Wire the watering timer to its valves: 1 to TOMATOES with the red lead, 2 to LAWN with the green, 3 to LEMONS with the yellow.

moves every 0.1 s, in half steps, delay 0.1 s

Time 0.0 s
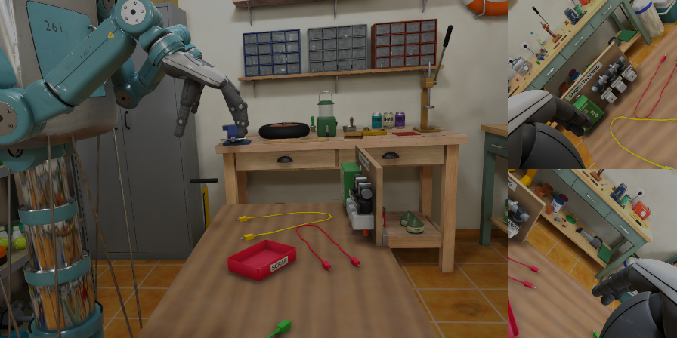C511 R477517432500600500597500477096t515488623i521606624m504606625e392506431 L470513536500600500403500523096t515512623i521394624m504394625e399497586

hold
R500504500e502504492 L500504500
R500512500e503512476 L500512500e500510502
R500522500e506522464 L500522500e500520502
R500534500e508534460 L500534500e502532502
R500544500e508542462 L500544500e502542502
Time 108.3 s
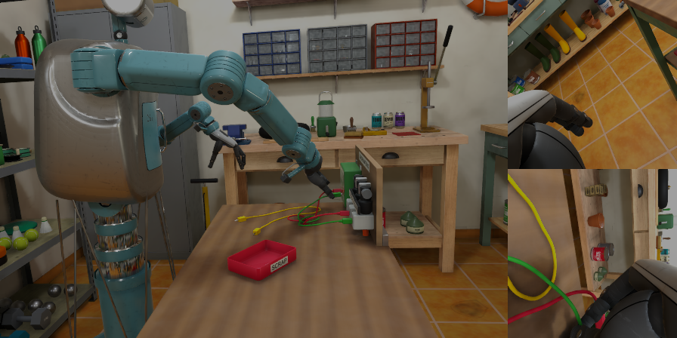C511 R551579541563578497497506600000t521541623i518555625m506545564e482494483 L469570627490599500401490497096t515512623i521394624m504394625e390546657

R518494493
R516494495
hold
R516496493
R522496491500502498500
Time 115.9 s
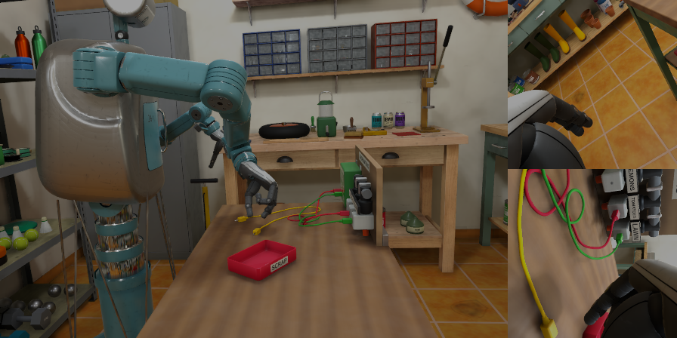C511 R496579502474577441591499459012t515528624i515566625m506544574e481499482 L470571627490599500401490497096t515512623i521394624m504394625e390546657

hold
hold
R500514500500502502500
R500530500
R498542500
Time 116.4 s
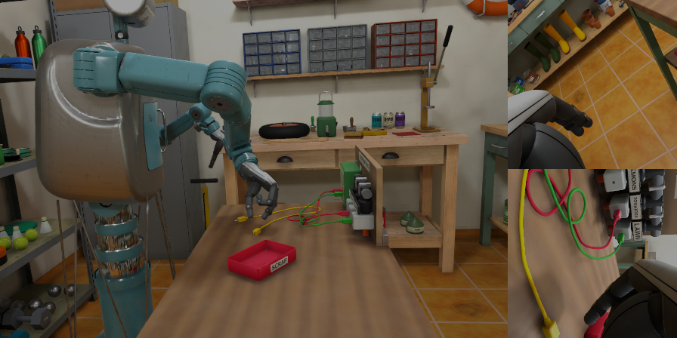C511 R496580502473577442591500458012t515528624i515566625m506544574e481499482 L470571627490599500401490497096t515512623i521394624m504394625e390546657

R500544500e497522514
R500534502502500500500
R500522500
hold
R500504500500500500500
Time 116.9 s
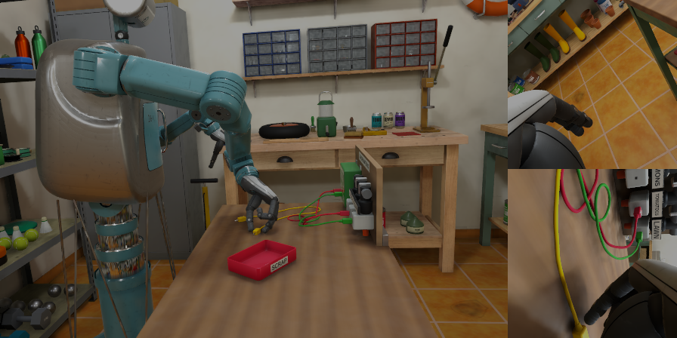C511 R496589502473577442591501458012t515528624i515566625m506544574e480505485 L470571627490599500401490497096t515512623i521394624m504394625e390546657

hold
Rt500505500i500496500
hold
hold
Rt501504500i501495500
Rt501504500i501495500
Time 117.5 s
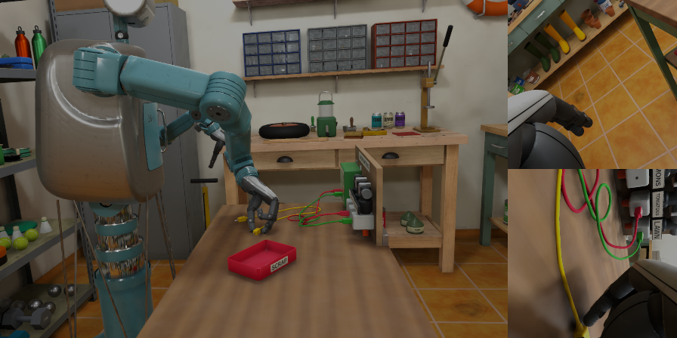C511 R496589502473577442591500458006t515532624i515564625m506544574e480505485 L470571627490599500401490497096t515512623i521394624m504394625e390546657

Rt500504500i501494500
Rt500504500i501493500
Rt500504500i501493499
Rt500502499i501494498
Rt501508497i502489496m500500498
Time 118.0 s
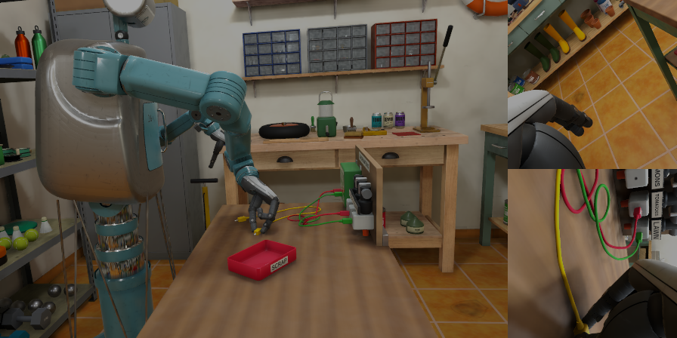C511 R496589502473577442591500458001t515536625i515560627m506544574e480505485 L470571627490599500401490497096t515512623i521394624m504394625e390546657

Rt502515494i503483493m500500497
Rt502517493i503483493
R498498500t502516494m500500497
R498492500m500500497
R500478500t501513496i502486495m500500497
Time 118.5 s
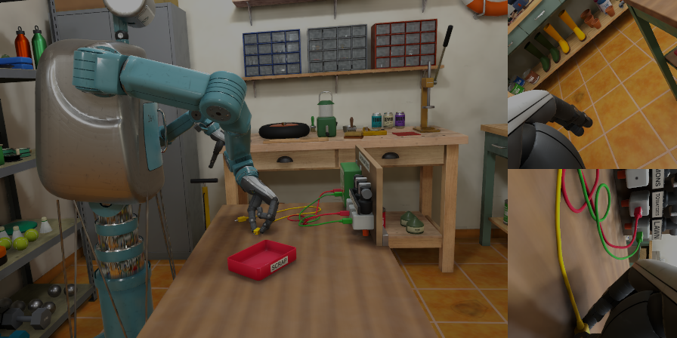C511 R496589502473577442591501458000t515537624i516558625m506544571e480505485 L470571627490599500401490497096t515512623i521394624m504394625e390546657

R502460500t501508497i502491497m500500497
R502450498t500507498i501493498m500500497
R500448498m500500497
R500456500t501508498m500500497
R500466500m500500497
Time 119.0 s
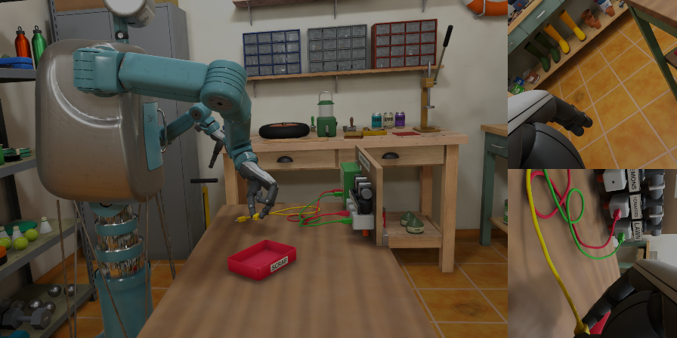C511 R496579502473577442591500458001t515536624i516559626m506544567e481499481 L470571627490599500401490497096t515512623i521394624m504394625e390546657

R500480500
hold
Rm500501499
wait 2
R504496502500494500500e502488504
R506490504500486500500
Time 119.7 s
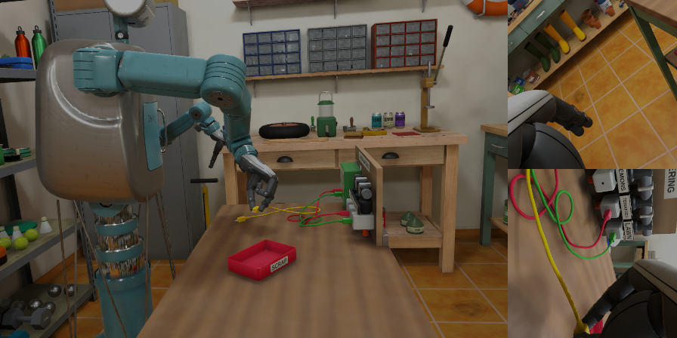C511 R496574502473577442591500458001t515536624i516559626m507545563e482496480 L470571627490599500401490497096t515512623i521394624m504394625e390546657

R510482507502476500500
R514476507504470500500
R519466509504466498500
R519458511506464498500
R519454513508464500500
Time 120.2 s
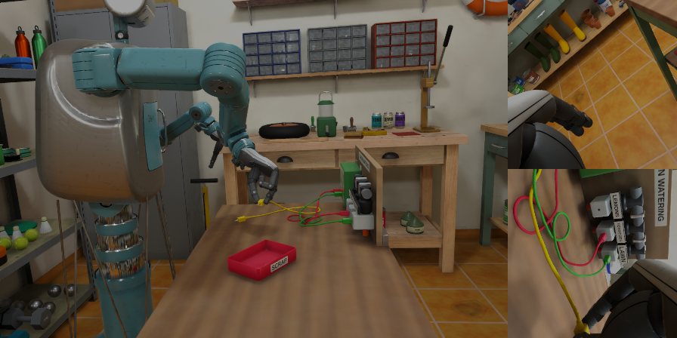C511 R500569504486578439598500478001t515536624i516559626m507545563e482489478 L470571627490599500401490497096t515512623i521394624m504394625e390546657

R521454513510464501500
R521454513510464501500e488448465
R521454513510464499500e484450463
R521460513510464501500e482454461
R523464513508464502500e480464459
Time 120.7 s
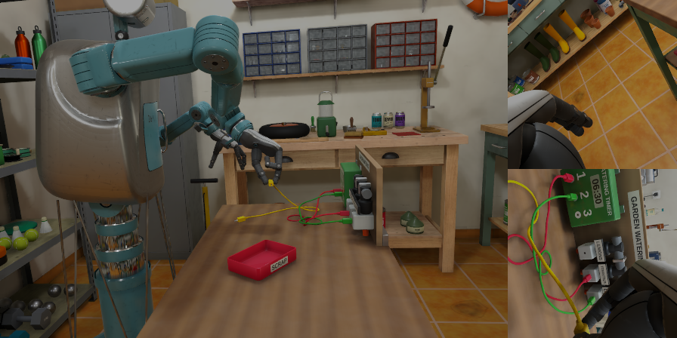C511 R506557507506583444599501512001t515536624i516559626m507545563e479477469 L470571627490599500401490497096t515512623i521394624m504394625e390546657

R525474513506464502500
R527478513504462502500e480494457
R524492509502462502500e479510451
R528500508502462500500
R528512508500462498500e486520469
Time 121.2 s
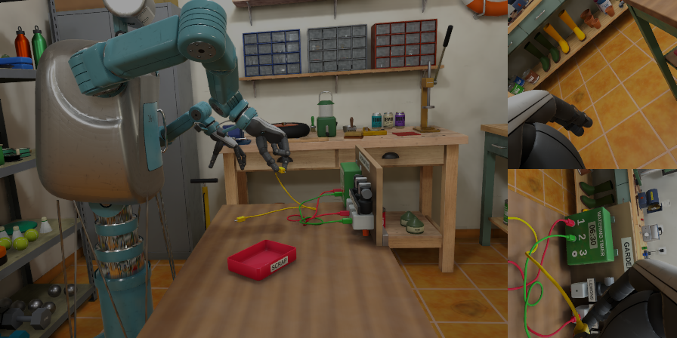C511 R512551510520585452591501541001t515536624i516559626m507545563e474472459 L470571627490599500401490497096t515512623i521394624m504394625e390546657

R526524507498462498500t501509497i502490497e488532471
R530532506498462496500t501508498i501492498e488534471
R530536504498464494500i501491497e491532478
R528542503496464494500t501510497i501489497e491540480
R528548503496462494500t501512496i502488496
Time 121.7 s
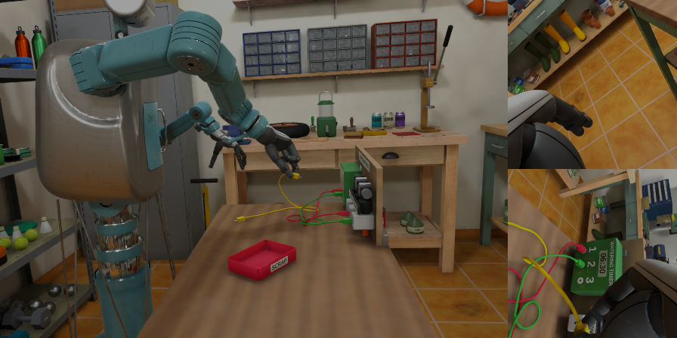C511 R521557513539584462570500571001t515536624i516559626m507545563e471479452 L470571627490599500401490497096t515512623i521394624m504394625e390546657

R528550501496462492500t501510497i502490497m500500499
R528550499496464492500t501512496i502488496
R526548499498464492500t501510497i501490497
R526548497498462492500t501507498i501492498
R526544497498462494500
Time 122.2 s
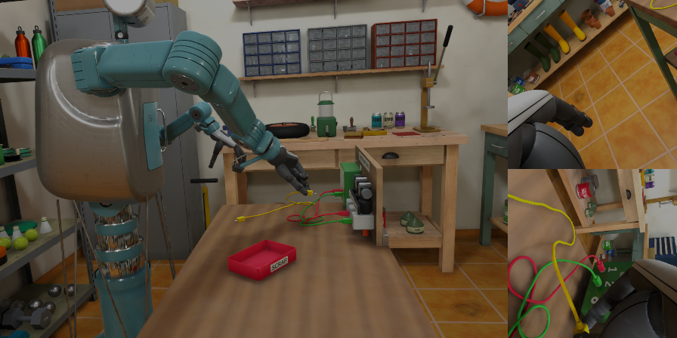C511 R529569513555579474543500590000t515536624i516559626m507545562e469488449 L470571627490599500401490497096t515512623i521394624m504394625e390546657

R524538495500464494500i501492497
R520528497500468496500
R514520495500474498500
R510510499500482500500
R506506498500490500500
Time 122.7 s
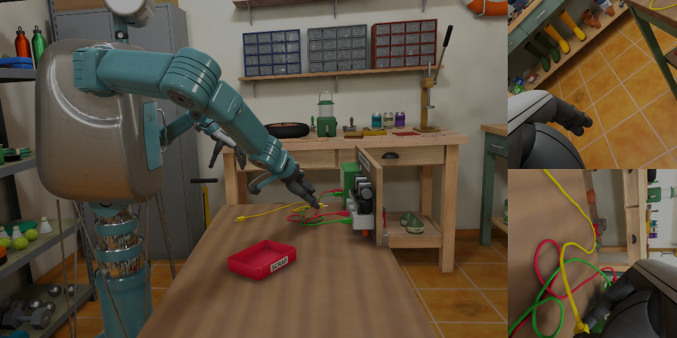C511 R535578513564576491514500599001t516536624i516559626m507545562e468495449 L470571627490599500401490497096t515512623i521394624m504394625e390546657

R504500500500494500500
R500500500
R500500500
hold
hold
R514498495
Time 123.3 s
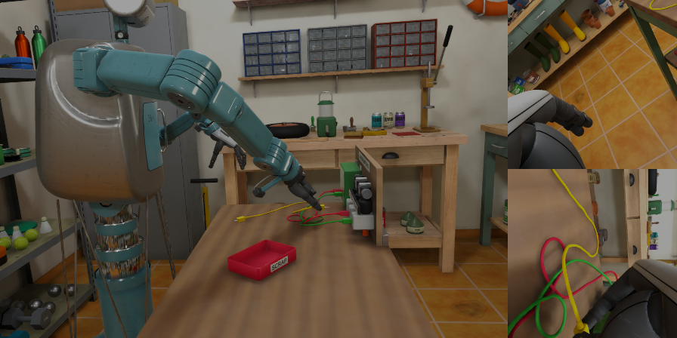C511 R536579513564577494509500600001t516536624i516559626m507545562e468496449 L470571627490599500401490497096t515512623i521394624m504394625e390546657

R530496492
R542494492502502502500
R542496494
R534498494
R522500497
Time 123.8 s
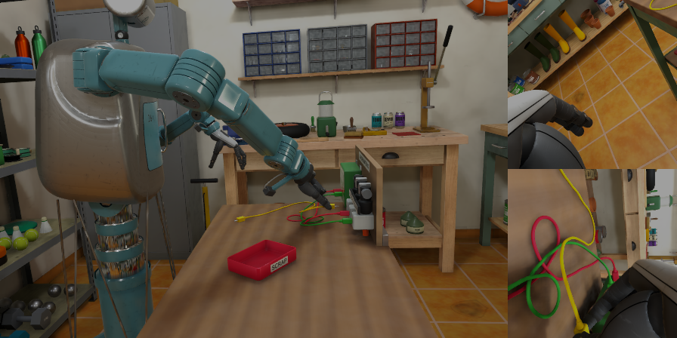C511 R543578511563577494509500600001t516536624i516559626m507545562e470495452 L470571627490599500401490497096t515512623i521394624m504394625e390546657

hold
R502500500
hold
hold
R504500500500498502500
R506500500500496504500
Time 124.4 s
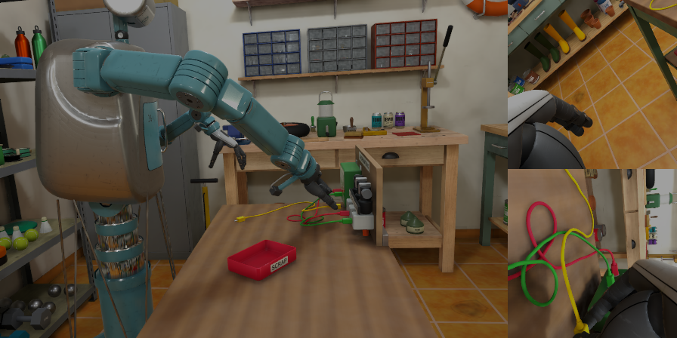C511 R546578510563577494510500600001t516536624i516559626m507545562e471496453 L470571627490599500401490497096t515512623i521394624m504394625e390546657

R506500500
R504500500
R504500498
R506500500
R508500500
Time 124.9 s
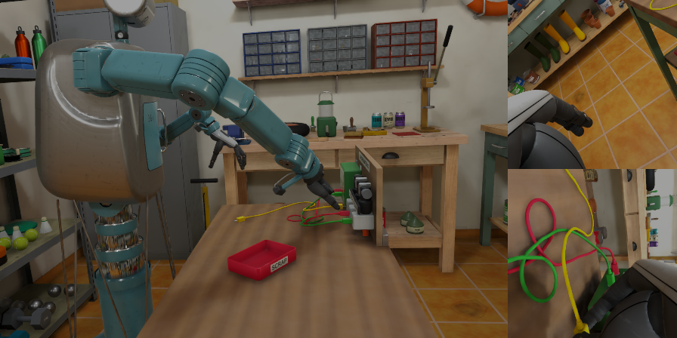C511 R547578510562578495508500600001t516536624i516559626m507545562e472495455 L470571627490599500401490497096t515512623i521394624m504394625e390546657

R508500500
hold
Rt500510497i502491497
Rt500511496i502489496
Rt500513496i502487496
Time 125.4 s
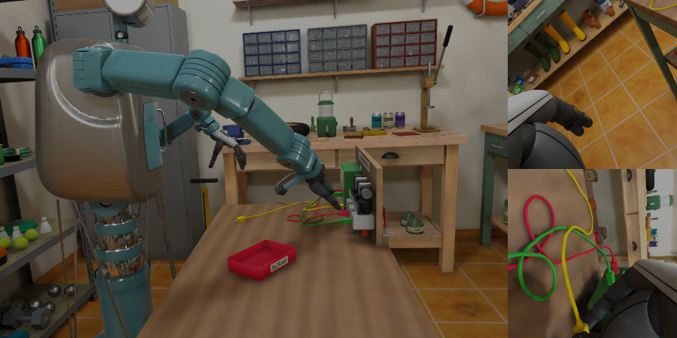C511 R548578510562578496508500600001t516536624i516559626m507545562e473495455 L470571627490599500401490497096t515512623i521394624m504394625e390546657

Rt500515495i502486495
Rt501522491i504478491m500500501
R506500498t502526488i505473487
R508500498t502527488i505472487
R510500497
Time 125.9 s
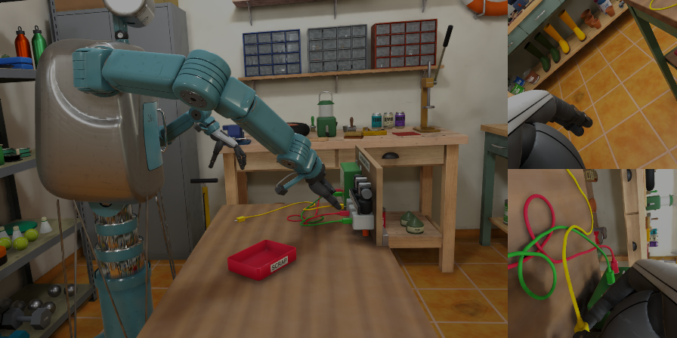C511 R548578510562578496508500600000t516538624i516559626m507545563e473495456 L470571627490599500401490497096t515512623i521394624m504394625e390546657

R510500497i505472487
R508500498
Rt501514495i502485495
Rt500500499i501500500
R504500498t500499500i501501500
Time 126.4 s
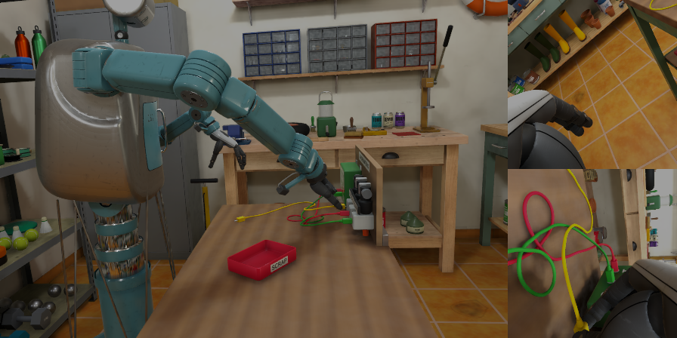C511 R549578510562578496507500600000t516538624i516559626m507545563e473496456 L470571627490599500401490497096t515512623i521394624m504394625e390546657

Rt500498500i500501500
R498502500t500498500i500501499
R492502502500500498500t499497500i499502499
R488502505i499502499
R488502503500502498500t500498500
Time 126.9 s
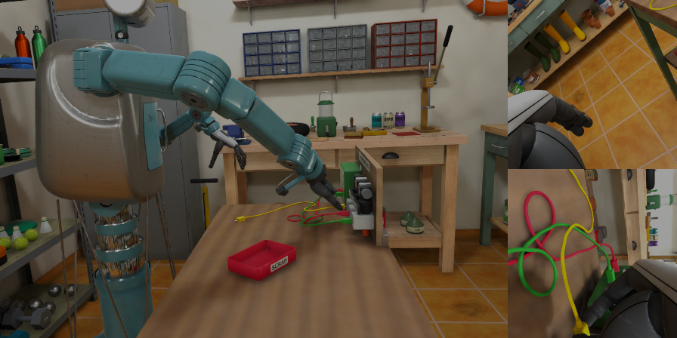C511 R549578510563578495508500600005t516534624i517562625m507545563e473496456 L470571627490599500401490497096t515512623i521394624m504394625e390546657

R488504503500502498500t499498500m500498504
R490504503500500496500i499500500m500499503
R492502502m500499507
hold
hold
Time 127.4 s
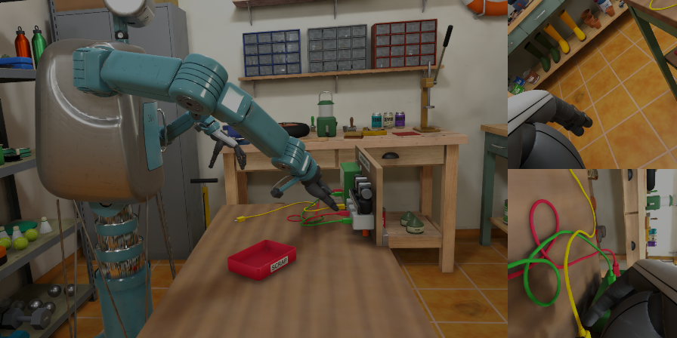C511 R546579511564576495508500600006t515532624i515563625m507543569e471497453 L470571627490599500401490497096t515512623i521394624m504394625e390546657

Ri500499500m500500502
Rt500503500i500496500m500500504
hold
Ri500496500
Rt500503500i501496500
Ri501496500
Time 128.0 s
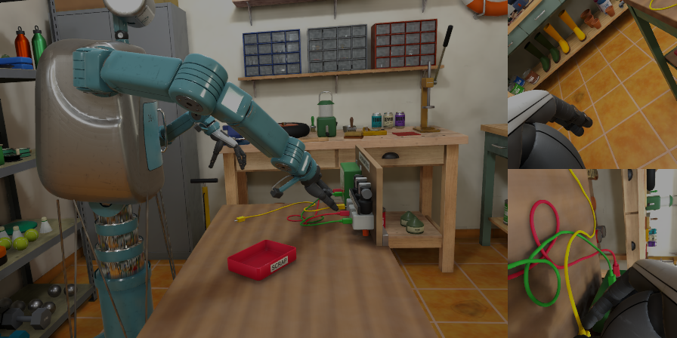C511 R546579511564576495508500600002t515534624i516560625m507543574e471497453 L470571627490599500401490497096t515512623i521394624m504394625e390546657

Rt500503500i500501500
Rt500506498i501493497m500500499
Rt501511496i502488495m500500497
R504500500498500500500i502487495
R508498498496498500500i501491497m500500497
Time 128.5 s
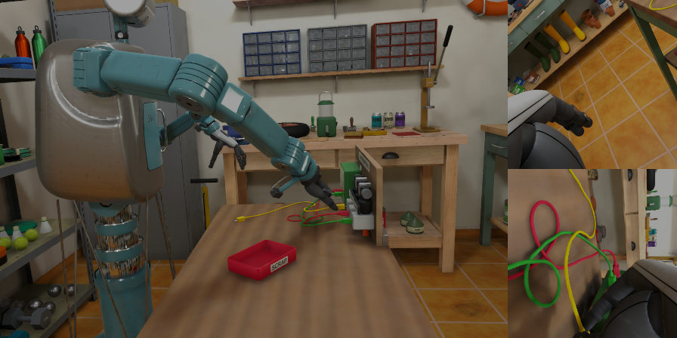C511 R546579511564576495508500600000t516538623i517555624m507543573e471497453 L470571627490599500401490497096t515512623i521394624m504394625e390546657

R514496495496496500500i501491497m500500497
R518496493496494500500t500509497i502490497m500500497
R522496493494494498500t500510496i502490496m500500497
R526494491494494498500t500512496i502489496m500500497
R526498491494494500500t499513496i501487495m500500497
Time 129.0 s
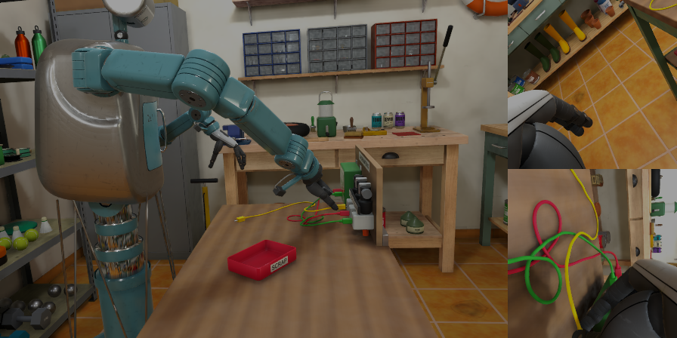C511 R547578510564577495504503600000t518538623i517554624m507544569e473495456 L470570627490599500401490497096t515512623i521394624m504394625e390546657

R527498489494494498500t499513495i501486494m500501498
R529498486t499514495i502485494
Rt499515494i503484493
Rt499516494i503483493m500500499
Rt499517493i503482492
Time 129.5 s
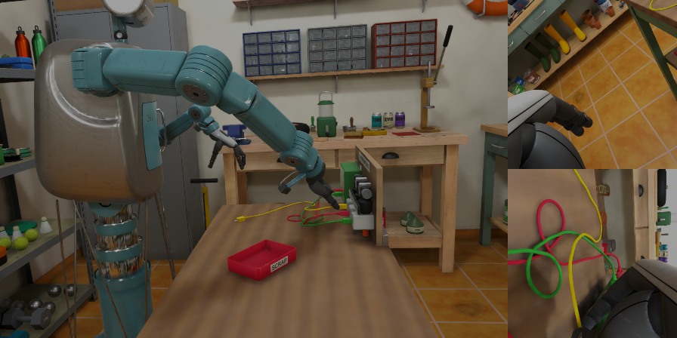C511 R548578511563578497498506600000t519540623i517554624m507544566e474494458 L469570627490599500401490497096t515512623i521394624m504394625e390546657

Rt499518492i503481491
R527498489t500519492i504480491m500500499
R518498493502512496500t499516493i503482492m500500498
R506500498506520496500t498514494i502484493
R496502500506524496500t498512495i502485494m500501499
R488502503506520498500t498511496i501487495
R492502504504512500500t500506498i502491497
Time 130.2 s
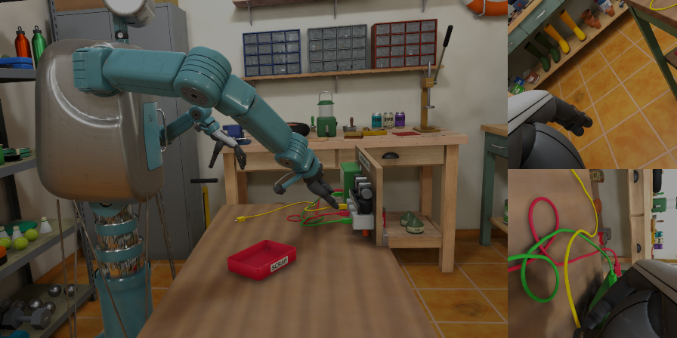C511 R547578511563577494506503600000t517541623i516553624m507544563e473494456 L470571627490599500401490497096t515512623i521394624m504394625e390546657

Rt500508498i500490496
Rt500505499i499495498
Rt500501500i499499500m500499502
Rt501502500m500499503
Rt501501500i500499500m500499503
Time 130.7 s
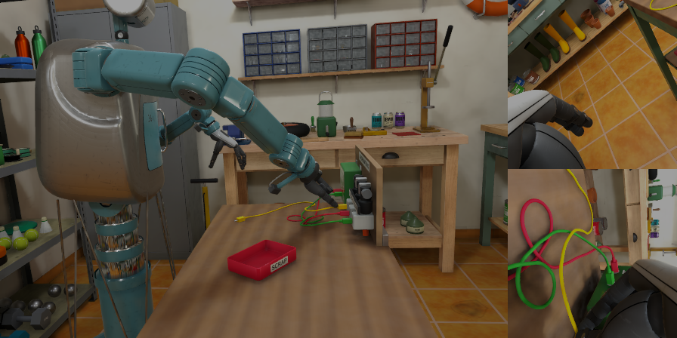C511 R546578511563577490514501599000t514541623i517551624m507545564e472495455 L470571627490599500401490497096t515512623i521394624m504394625e390546657

Rt501495501i499506501m500499505
R500504500t501489501i498513501m499500504
Rt501487501i498514501m499500505
Rm500501504
R500500500m500500502
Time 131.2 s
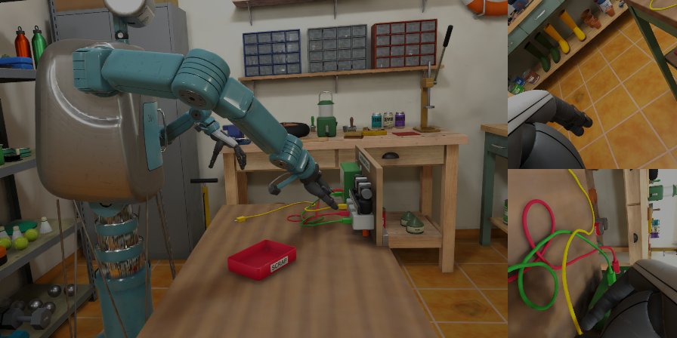C511 R546578511563577490514501599005t515532624i516561625m506544570e472495455 L470571627490599500401490497096t515512623i521394624m504394625e390546657

Rm500500502
hold
R492492500i500501500
R480476503m500499501
R466460506500508500500
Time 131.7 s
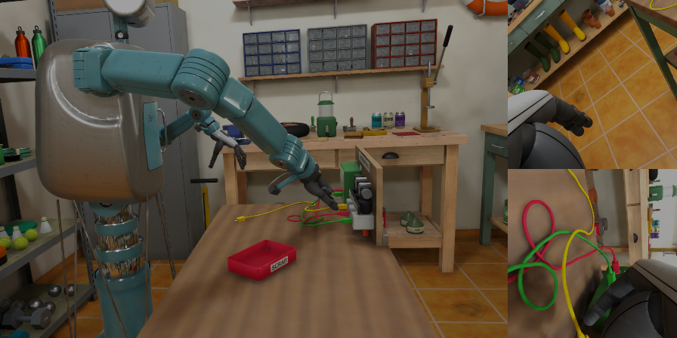C511 R546578511563577491514501599012t515528624i515565625m506544574e472495454 L470571627490599500401490497096t515512623i521394624m504394625e390546657

R454450510500518500500
R448452511500528500500
R453460513500536500500
R457468512500538500500e496502494
R459470514500538500500e498510496
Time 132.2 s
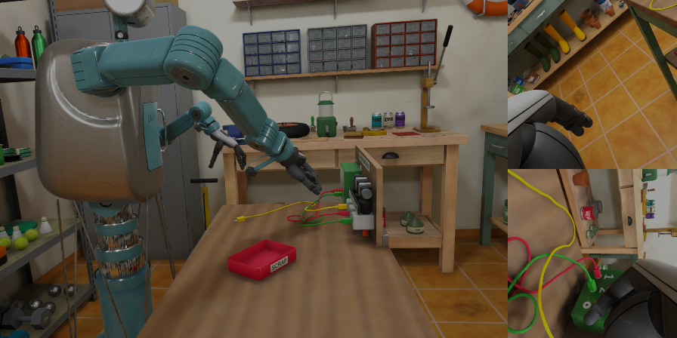C511 R535567513561577479532501595012t515528624i515566625m506543574e470485450 L470571627490599500401490497096t515512623i521394624m504394625e390546657

R458476510500540500500
R461478512500540500500
R463480514500540500500
R463482514500540500500
R461484514498540500500e524506545
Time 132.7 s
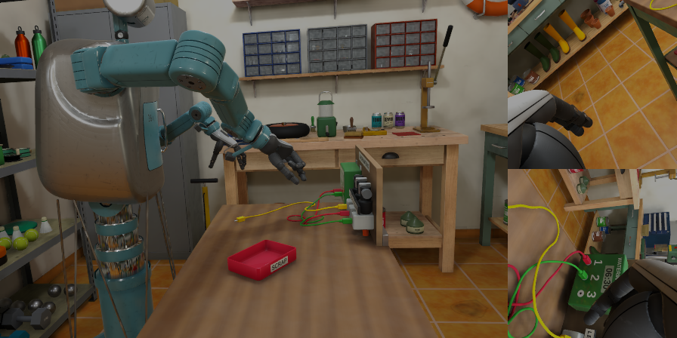C511 R525561516551577462560500580012t515528624i515566625m506543574e472487453 L470571627490599500401490497096t515512623i521394624m504394625e390546657

R461486514498538500500e525504551
R461488514498538500500e525506555
R463490514500540500500
R463494512500540500500e519514559
R465496512500540498500e517510561
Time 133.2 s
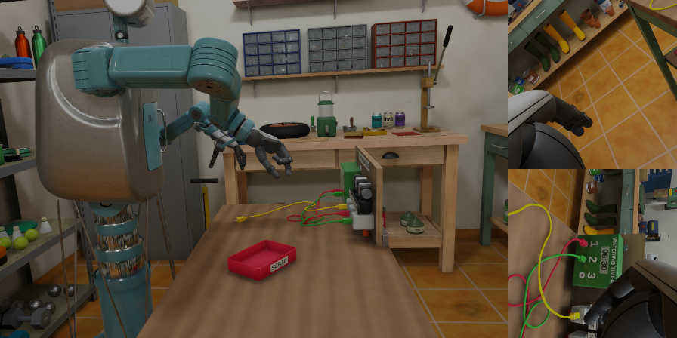C511 R513557519532577445586501552012t515528624i515566625m506543574e478489466 L470571627490599500401490497096t515512623i521394624m504394625e390546657

R465498514498540498500e515514559
R467500514498540500500e513510561
R467504512500538500500e511494563
R469506512500538500500e509486564
R471508512500540500500e507486562
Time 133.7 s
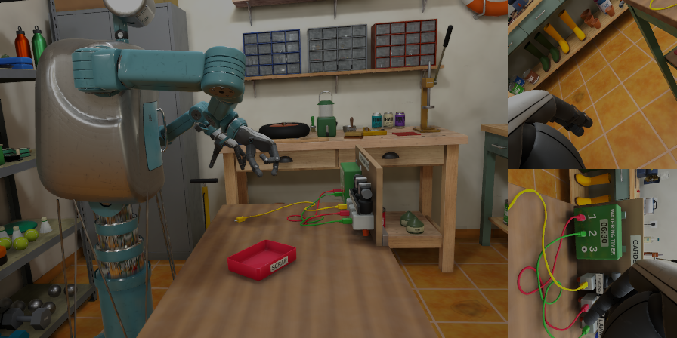C511 R503557522512577437598500518012t515528624i515566625m506543574e482491481 L470571627490599500401490497096t515512623i521394624m504394625e390546657

R471510512500540500500e505486558
R472512509500538500500e501488556
R474516507498538500500e499488552
R476520509500540500500e497492550
R478522509500540500500e496498544
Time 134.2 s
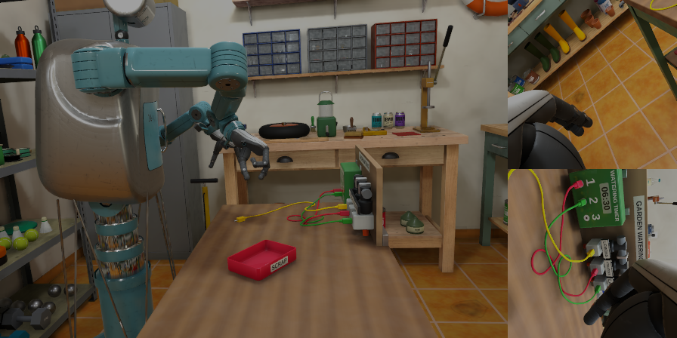C511 R495559525492577437599500487012t515528624i515566625m506543574e483488496 L470570627490599500401490496096t515512623i521394624m504394625e390546657

R480524507500540500500e496512532
R482528505500538500500
R484530505500538500500
R486532503500538500500e494548504
R488536503500538500500e494550502
